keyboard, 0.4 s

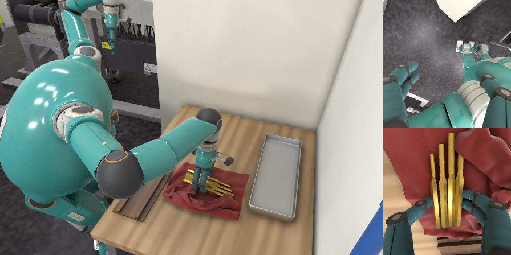R 50 684 626, 0 100 0, -42 0 -91, 52, tips 0 -34 145, 12 35 146, -12 34 146. L -344 482 1231, -9 99 -3, 25 -1 -97, 106, tips 0 62 145, 12 -61 146, -12 -61 146. Base. Camera 1583, 1 60 80, 100 -1 0

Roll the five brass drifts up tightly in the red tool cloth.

R> r8 s1 x44 thumb 0 -1 2 index 0 1 2 middle 0 1 2
